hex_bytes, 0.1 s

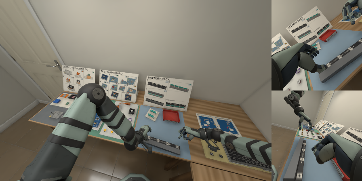R 286 625 231, -61 77 -19, -67 -38 64, 0, tips 18 37 68, 14 40 105, 5 37 62, -8 34 55. L 84 626 247, 36 93 4, -34 17 -93, 44, tips 13 -11 104, 18 -67 105, 3 -68 105, -10 -68 102. Base. Camera 745, 0 67 74, 100 0 0

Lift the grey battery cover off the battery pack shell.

7DF7DC8648527EE781FFF8008008008008008008008008008008008008D37E98CC7B57A1810747800800800800800800800800800800800800800800800
